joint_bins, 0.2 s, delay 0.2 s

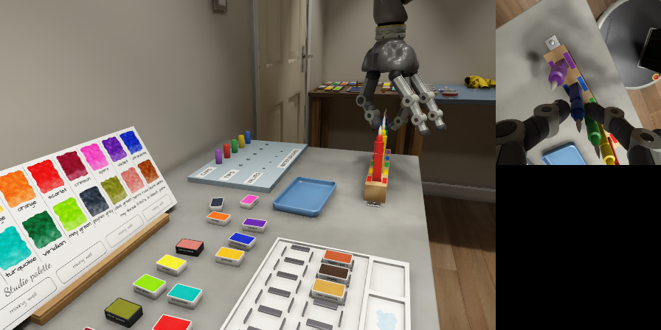R joints -72 42 -59 135 48 49 125, 396 120 124, -5 0 -100, -99 -14 5, 18, tips 0 -22 176, 30 107 170, 0 19 178, -30 106 171. Torso joints 830. Base. Camera -135 738 302, 84 -42 -34, -46 -89 -4

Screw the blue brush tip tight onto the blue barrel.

140 116 146 129 111 109 68 39 128 128 128 128 136 122 128 128 128 128 136 122 128 128 128 128
